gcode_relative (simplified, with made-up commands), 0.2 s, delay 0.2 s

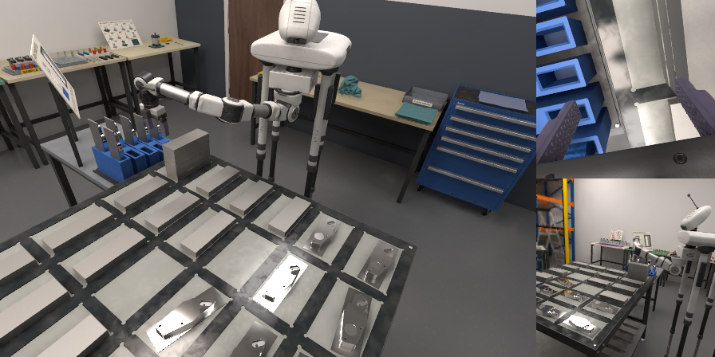R 587 -494 196, -12 3 -99, 26 96 0, 96. Base. Camera 1590 329 820, -78 -23 -58, -32 94 6

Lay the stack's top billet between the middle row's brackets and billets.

G91 G1 X-6.9 Y25.1 Z6.5 A2.1 B7.7 C0.6 S96.1
